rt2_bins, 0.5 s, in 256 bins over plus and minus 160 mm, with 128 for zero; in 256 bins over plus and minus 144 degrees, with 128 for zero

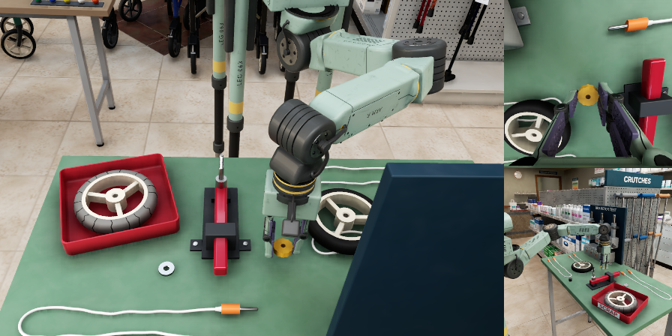R 740 -227 55, -1 1 -100, -37 -93 0, 33. Camera 1174 -445 670, -69 24 -68, 28 96 6

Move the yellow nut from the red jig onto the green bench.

0 127 129 104 128 128 129 205
